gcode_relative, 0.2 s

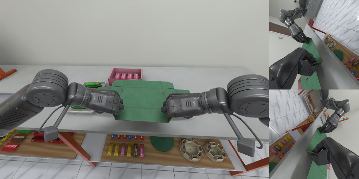R 442 -110 887, 45 7 -89, -6 100 5, 0, tips 14 39 124, 18 51 125, 4 51 124, -12 48 122, -27 50 110. L 444 106 889, 45 -7 -89, 6 100 -5, 0, tips 16 -39 124, 22 -52 125, 4 -51 125, -12 -49 121, -27 -50 109. Base. Head 4 28. Camera 202 5 1220, 75 6 -66, 7 -100 -2

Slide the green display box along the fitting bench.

T1 G91 G1 X0.5 Y-0.1 Z-0.2 A0.1 B0.1 C-0.2 S0.0
T2 G91 G1 X0.4 Y-0.3 Z-0.2
M100 (base) 0.9 -45.2 0.3
